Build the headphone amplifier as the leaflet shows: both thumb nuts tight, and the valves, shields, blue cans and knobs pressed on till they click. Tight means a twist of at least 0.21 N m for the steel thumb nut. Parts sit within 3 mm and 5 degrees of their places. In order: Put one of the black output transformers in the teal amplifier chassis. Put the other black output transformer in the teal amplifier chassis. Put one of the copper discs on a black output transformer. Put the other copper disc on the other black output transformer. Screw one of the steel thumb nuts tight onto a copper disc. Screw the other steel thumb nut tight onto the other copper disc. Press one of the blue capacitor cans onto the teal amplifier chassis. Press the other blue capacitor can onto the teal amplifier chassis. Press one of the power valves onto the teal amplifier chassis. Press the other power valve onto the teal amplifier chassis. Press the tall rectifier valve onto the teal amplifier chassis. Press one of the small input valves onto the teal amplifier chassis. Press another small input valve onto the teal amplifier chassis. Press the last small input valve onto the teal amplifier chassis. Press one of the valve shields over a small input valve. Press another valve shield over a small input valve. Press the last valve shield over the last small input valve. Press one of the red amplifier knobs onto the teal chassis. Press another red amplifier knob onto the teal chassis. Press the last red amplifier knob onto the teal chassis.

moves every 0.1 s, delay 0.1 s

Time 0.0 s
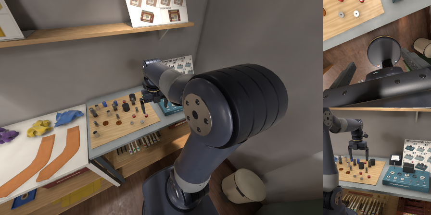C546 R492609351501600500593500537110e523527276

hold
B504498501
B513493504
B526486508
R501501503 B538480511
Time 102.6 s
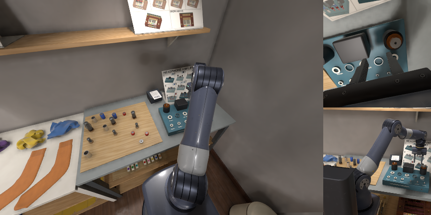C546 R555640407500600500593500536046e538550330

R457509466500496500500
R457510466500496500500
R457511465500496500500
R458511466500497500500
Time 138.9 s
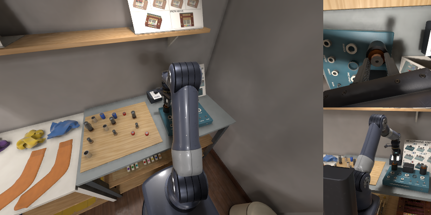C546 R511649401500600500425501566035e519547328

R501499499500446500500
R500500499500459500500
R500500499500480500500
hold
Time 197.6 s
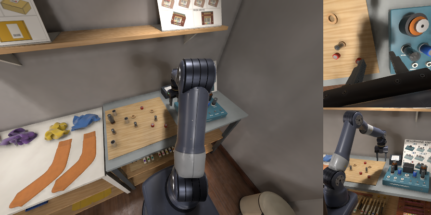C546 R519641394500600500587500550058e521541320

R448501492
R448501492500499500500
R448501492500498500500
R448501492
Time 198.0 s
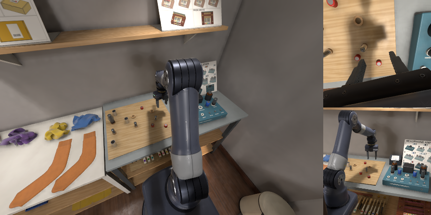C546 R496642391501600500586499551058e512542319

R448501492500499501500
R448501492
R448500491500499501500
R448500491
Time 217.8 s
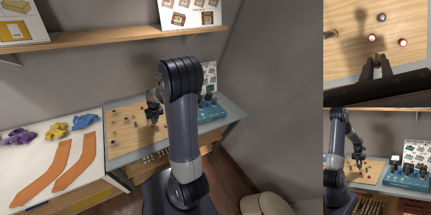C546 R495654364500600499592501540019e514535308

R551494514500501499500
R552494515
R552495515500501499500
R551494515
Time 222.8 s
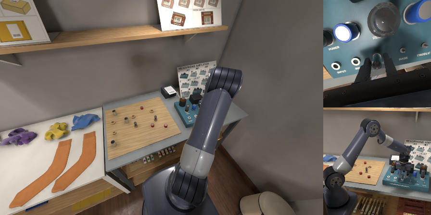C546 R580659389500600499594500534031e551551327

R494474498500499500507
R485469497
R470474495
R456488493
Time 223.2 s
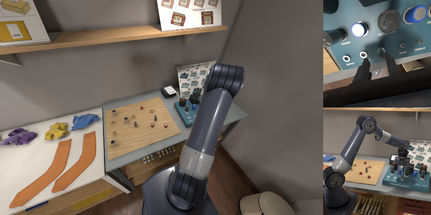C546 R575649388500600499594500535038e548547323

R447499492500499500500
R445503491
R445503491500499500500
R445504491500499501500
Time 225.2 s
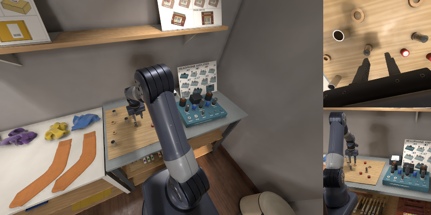C546 R456657371501600500591499542038e493546316

R488511497
R497505499
hold
hold
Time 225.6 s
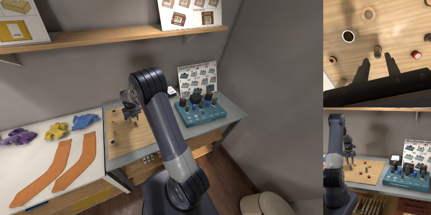C546 R453660371500600500590500543038e491547318

hold
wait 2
R503499500
hold
hold
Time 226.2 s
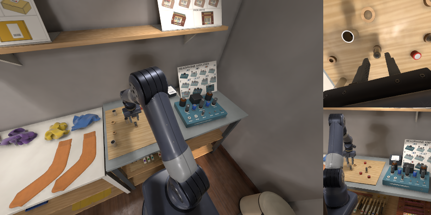C546 R453660371500600500590500543038e491547318

hold
R501506499
R501513498
R500518498
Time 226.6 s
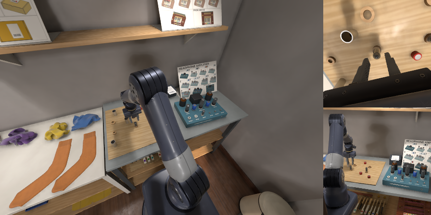C546 R453663370500600500590500543038e490548319

R500520499
R501519500
R501514500
R501507499
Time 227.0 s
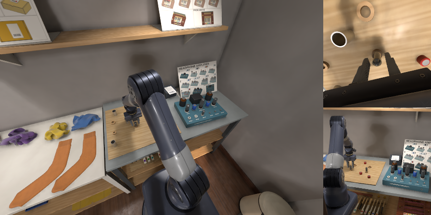C546 R453671370500600500590500543038e488552322

hold
hold
R501499500500500500471
hold
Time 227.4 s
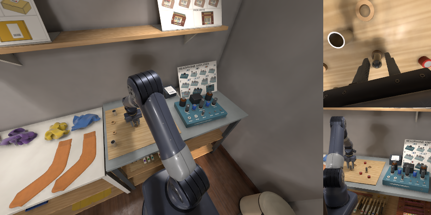C546 R453671370500600500590500543033e488552322

hold
hold
hold
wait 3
R502489499
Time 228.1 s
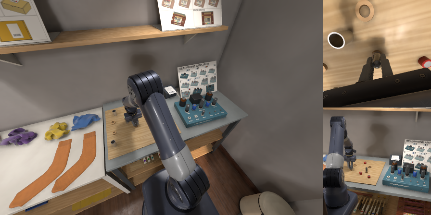C546 R453671370500600500590500543019e488552322

R505479500
R520474502
R536476504500501500500
R548482505
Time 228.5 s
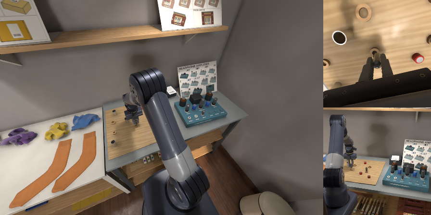C546 R459663371500600500590500543019e495546318

R553488506500501500500
R555491507
R555492506500501499500
R554492506500502499500
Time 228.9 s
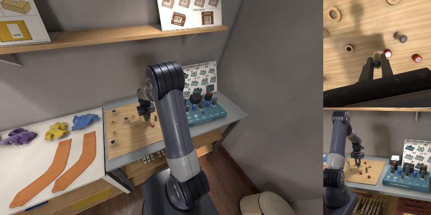C546 R481658374499600500591501541019e507541317

R555491506
R554491506500501499500
R554491507500501499500
R555492507500501499500
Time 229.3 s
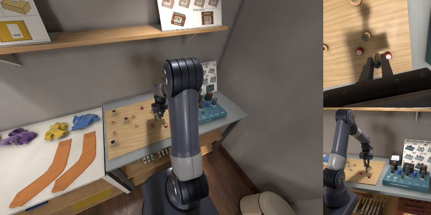C546 R505654377500600500592500539019e518538315

R554492506500501500500
R554491506500502500500
R555491506
R555492507500501499500
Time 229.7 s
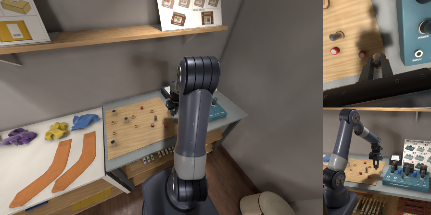C546 R529651380499600500593501537019e528538315

R553493506500501499500
R554494506500501499500
R554497506500501499500
R549506506500501499500
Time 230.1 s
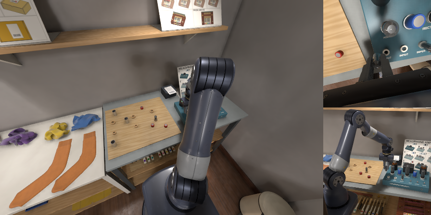C546 R552648382500600499593501536019e537540317

R540514505
R525519503501501499500
R510519501
R502511500500500500500
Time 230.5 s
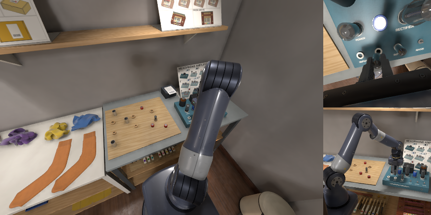C546 R567654384500600500594500535019e543545322

R500503499
hold
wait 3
R499500500
R498500500
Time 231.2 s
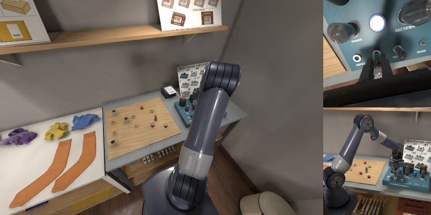C546 R567656384500600499594500535019e544545322

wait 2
R500499499
hold
R500501499
R500503499
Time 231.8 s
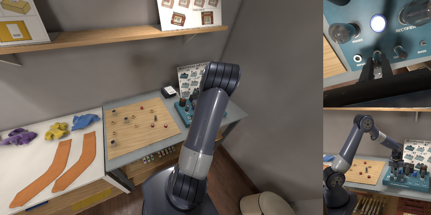C546 R567656384500600500594500535019e544545323

R500504499
R500505499
R500505500
R500505500
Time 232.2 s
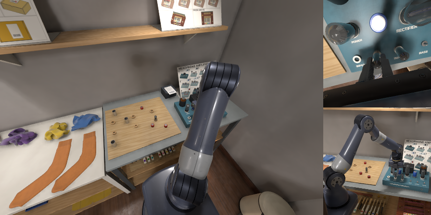C546 R567658384500600500594500535019e544546324

R500507499
R500508499
R500510500
R500511500
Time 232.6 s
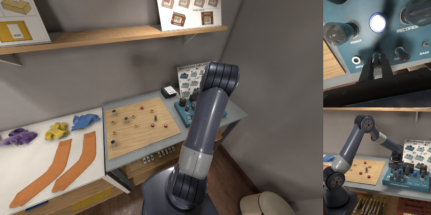C546 R567659385500600500594500535019e544547325

R500511500
R500500500
hold
hold
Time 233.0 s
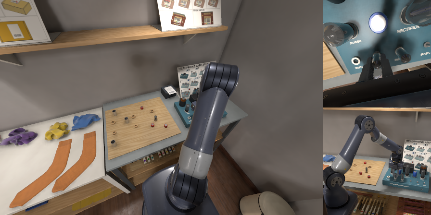C546 R567660384500600499594500535019e544546324

hold
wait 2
R500500500500500500512
hold
hold
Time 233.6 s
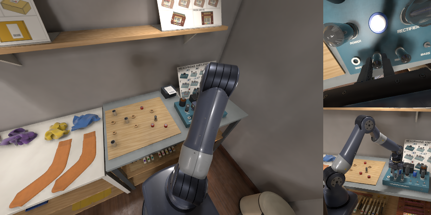C546 R567660384500600499594500535031e544547324

hold
R500495499
R500486499
R496476498500500500507
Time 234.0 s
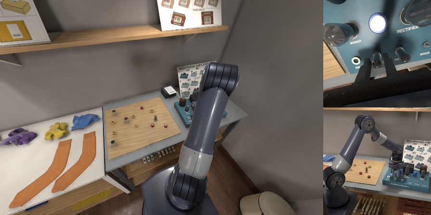C546 R567658384500600499594500535031e544546323

R488469494
R476472490
R462487485500499500500
R451500485500498500500
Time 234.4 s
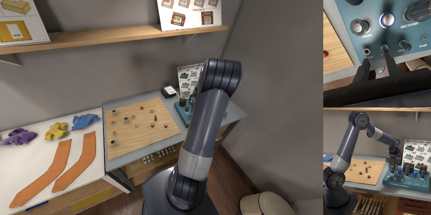C546 R557648381500600499593500536038e537539315

R446505489500498500500
R445506494500498500500
R445507499500498501500
R446507504500498501500
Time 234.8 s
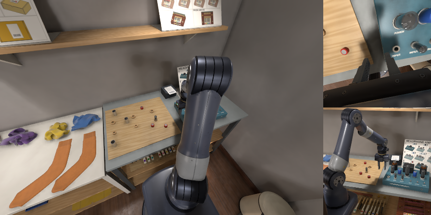C546 R533650378501600500592500539038e528537313

R446507507
R447507509500498501500
R446506510
R447507510500498501500
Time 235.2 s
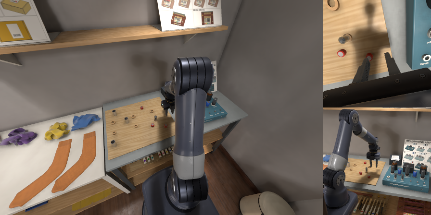C546 R509653382500600499591500541038e518540318

R449507510
R457509508500499500500
R472512505
R486512503501499501500
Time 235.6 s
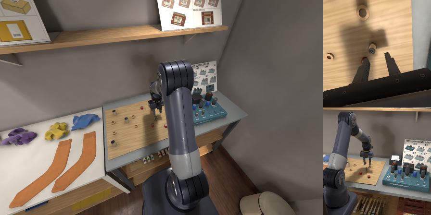C546 R491658385501600499591499542038e509545323

R496507501
R500502499
hold
hold
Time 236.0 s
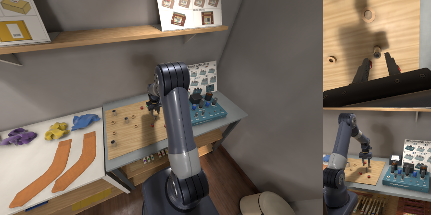C546 R490660386500600500590500543038e508546324

hold
hold
R502499500
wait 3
R500505498
